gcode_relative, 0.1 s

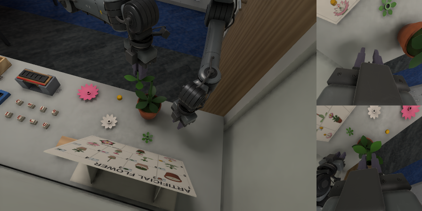R 272 -29 294, 0 0 -100, -74 -68 0, 16. L 381 136 109, 0 0 -100, -89 -45 0, 26. Base. Camera 671 -39 731, -52 13 -85, 7 99 11

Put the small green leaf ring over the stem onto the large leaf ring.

T1 G91 G1 X-1.2 Y13.0 Z0.9 A0.0 B0.0 C0.0 S0.0
T2 G91 G1 X0.7 Y0.3 Z-0.8
